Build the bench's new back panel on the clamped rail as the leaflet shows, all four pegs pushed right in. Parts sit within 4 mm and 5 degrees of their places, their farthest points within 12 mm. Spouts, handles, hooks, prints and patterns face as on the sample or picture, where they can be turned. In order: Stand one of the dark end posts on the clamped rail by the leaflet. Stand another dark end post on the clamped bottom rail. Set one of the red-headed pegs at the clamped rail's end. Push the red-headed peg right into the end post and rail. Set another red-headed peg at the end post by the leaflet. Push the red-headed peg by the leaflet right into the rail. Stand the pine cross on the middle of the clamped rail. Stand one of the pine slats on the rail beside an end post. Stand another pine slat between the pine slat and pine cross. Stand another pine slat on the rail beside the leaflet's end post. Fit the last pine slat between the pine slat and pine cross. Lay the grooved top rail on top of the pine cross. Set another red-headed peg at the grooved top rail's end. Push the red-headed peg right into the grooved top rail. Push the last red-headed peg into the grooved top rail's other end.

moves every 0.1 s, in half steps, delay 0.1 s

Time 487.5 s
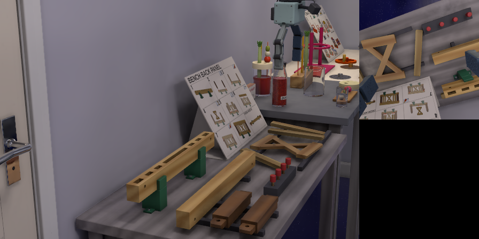C516 R579583674500600500449500414138e633479614

hold
B504501500
B514503500
B523505500
B522504500
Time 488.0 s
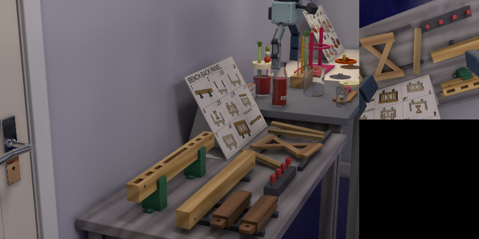C516 R576583675499600500449500414138e631479614

hold
hold
hold
hold
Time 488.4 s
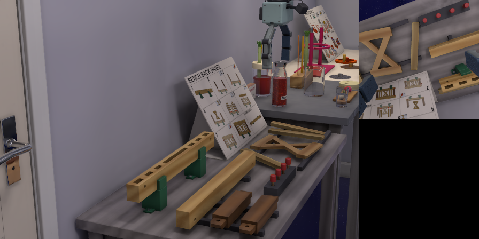C516 R572583676500600500449500414138e625479616

hold
hold
R497506492499504499500
R492516482496508499500
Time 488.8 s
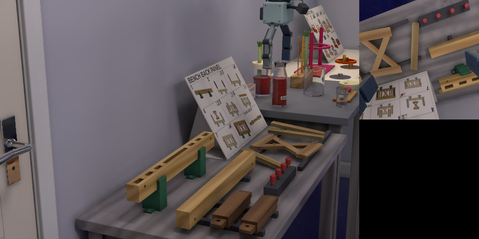C516 R572583676500600500448500414138e625479616

R487532467494514497500
R483546451493522496500
R476554437488528495500
R475558430486532495500
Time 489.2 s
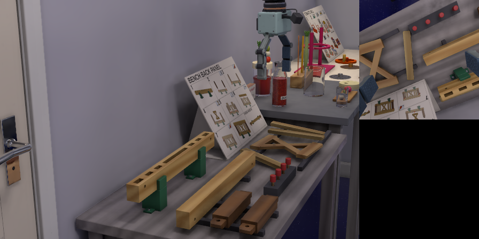C516 R568593666502600493436496424138e622480618

R476560426486534495500
R477556427487534496483
R479552426487534496500
R479546426486534495465
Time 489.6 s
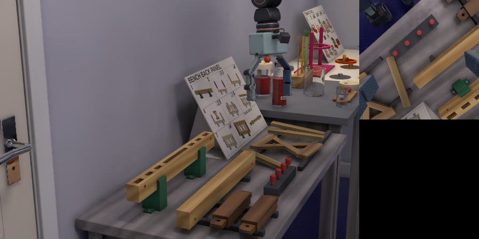C516 R563604652503599484420493441133e617482621

R480542427487534496500
R482542426487534496468
R483538427487534496500
R484534428486534498470
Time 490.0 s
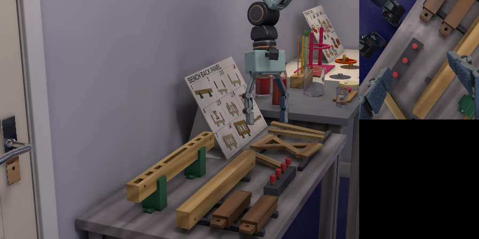C516 R559613635502596474407492464088e611484622

R486532424486534498500
R486532424487534496477
R484532423489534498500
R483534421489534498500
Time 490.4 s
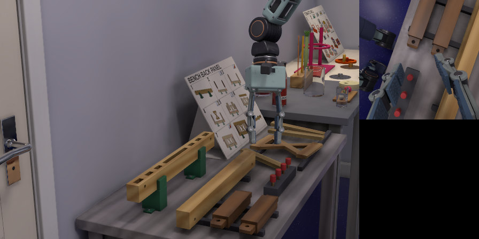C516 R555621619496593465401492491053e607485623

R484534420489536498500
R484534417487536496500
R484534417489534498500
R483536419487534499500
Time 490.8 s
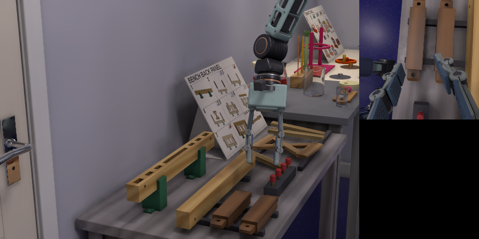C516 R551629599487590458402496521053e600489624

R484540426489530500500
R488542437490526499500
R492540449493520499500
R493534463494516500500
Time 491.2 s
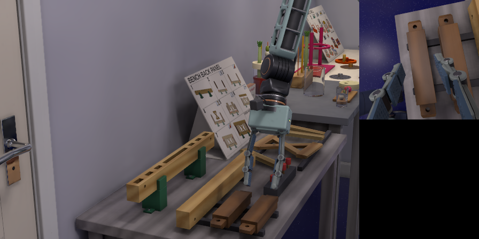C516 R549638586480588456408499539053e594495630

R495524479497510500500
R497512492
R497506494499500501500
R499504499
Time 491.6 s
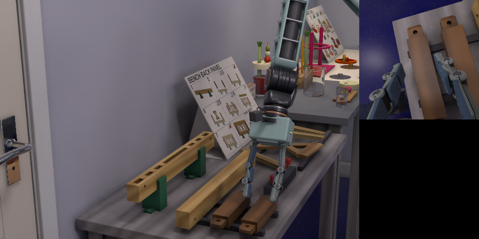C516 R548642581478587456410500544053e591504643

hold
hold
hold
R500506500
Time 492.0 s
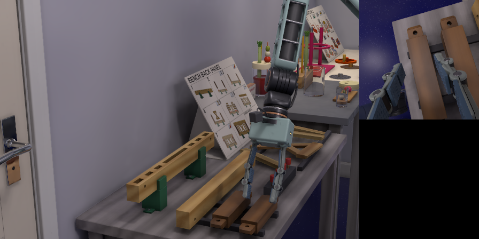C516 R548643581478587455410500544053e591506645

R500512503
R499518504
R499524504500502500500
R499528504
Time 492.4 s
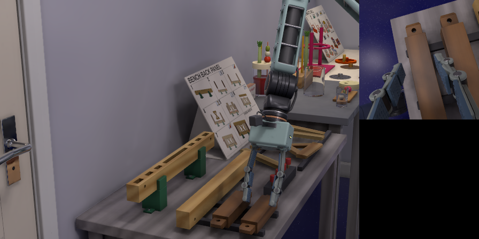C516 R548646582478587455410500544053e590510649

R500528503500500500500
R500528500
R500526500
R500520500
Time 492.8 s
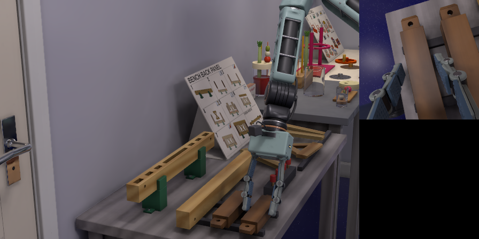C516 R548652582478587455411500545053e589520658

R500512500500500500460
R499506501500500500460
R499504501500500500460
R499502501500500500460
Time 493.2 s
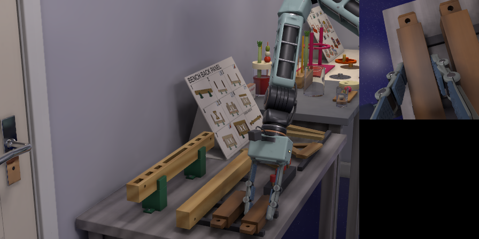C516 R548655583478587455411500545041e589525661

R499502501500500500490
R499502501500500500490
R499502501500500500490
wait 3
R499496501
R499488501
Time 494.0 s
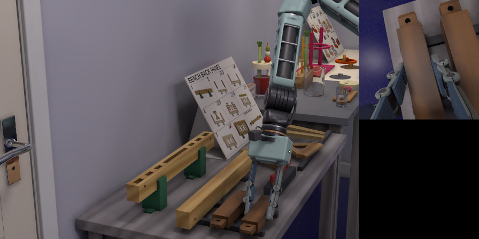C516 R548655583478587455410500545041e589525661

R500474506504498501500
R501462514507496501500
R498452526511490502500
R494448538517486505500
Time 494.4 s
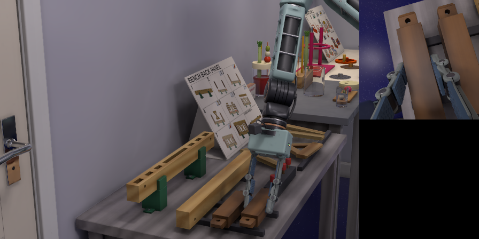C516 R548649584478588457410498543041e590515654

R492448550523484508500
R492448558526482510500
R491450563527480509500
R490452564527478509500
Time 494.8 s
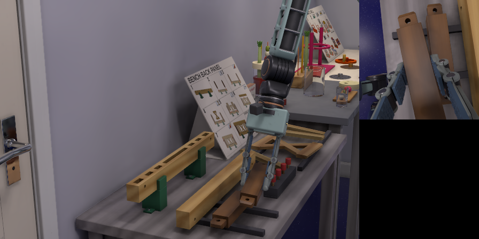C516 R546638595477592468406487531041e594493626

R488454566529478510500
R490456567529478510500
R487460567530478509500
R484466567530478509500
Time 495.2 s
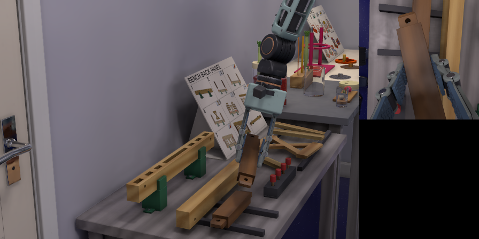C516 R544627609474595483404475512041e604484613

R483470566529480510500
R484474567529480510500
R481476567529478510500
R480480566529478510500
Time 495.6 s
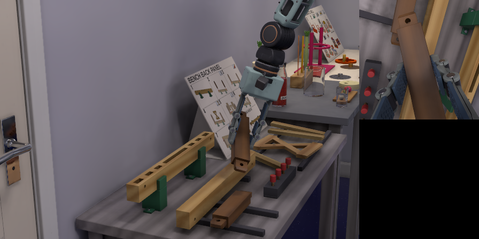C516 R541620623468595500406468490041e609482608

R479484567529480510500
R479488567529480510500
R479490567529480510500
R477490566529480510500
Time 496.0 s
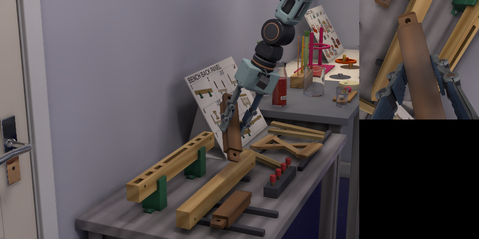C516 R536617638460591514412466468041e610481609

R480488563529480510500
R480488563529480510500
R481488562529480510500
R483488560529478510500
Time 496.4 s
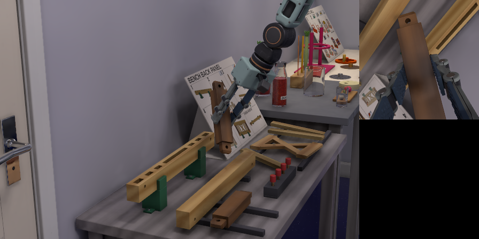C516 R531614652451583526421469448041e609483614

R484486559529480510500
R485486557529480510500
R488486557529480510500
R488486557529480510500
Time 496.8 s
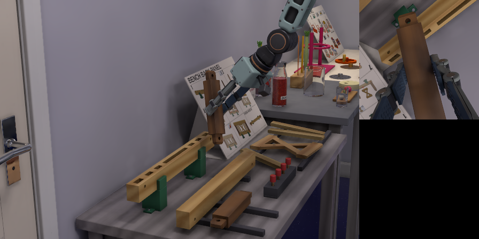C516 R528612665440573534432477430041e607485621

R488486557529480510500
R488488554529480510500e483518530
R489494547524482509500
R490502540520486508500
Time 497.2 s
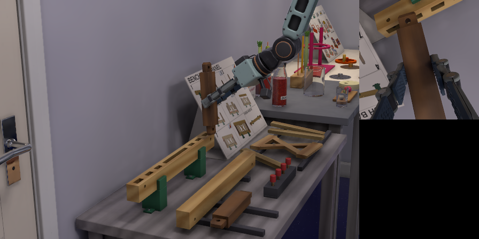C516 R525609678430560538446490417041e605488628

R493506534517490505500
R495508526514492505500
R498508514509494502500
R499508507504498501500
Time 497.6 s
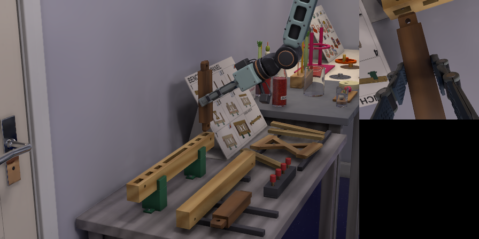C516 R523610685423551539454499411041e601493635

hold
R500502500
hold
hold
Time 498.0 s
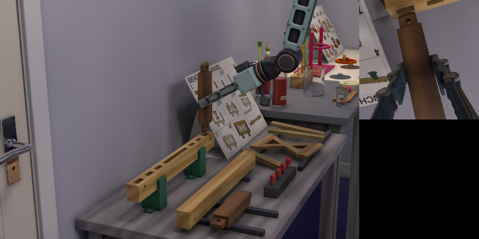C516 R523611686423550539455501411041e599494636

hold
R500502503499500501500
R500508503
R500512503
R500514500
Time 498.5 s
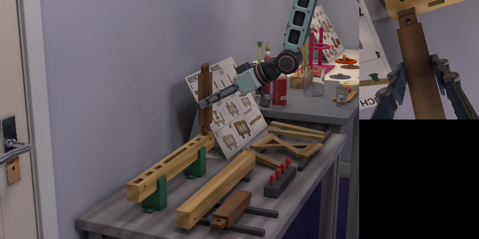C516 R523612687423550539455500411041e599495637

R500516500
R500518500499498499500
R501522499
R503530497498500496500
